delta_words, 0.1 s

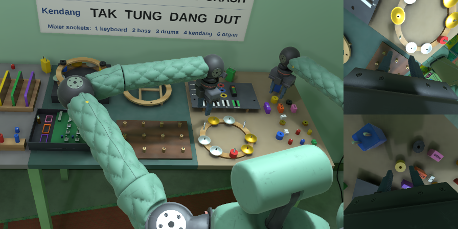R 609 1123 1437, 0 100 0, 74 0 -68, 44. L 231 1028 1181, 1 100 0, 49 0 -87, 44. Base. Camera 1166, 7 67 74, 100 -10 0

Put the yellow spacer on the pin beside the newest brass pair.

R down 3 L left 41 up 3 away 37 ccw 6 B500500500
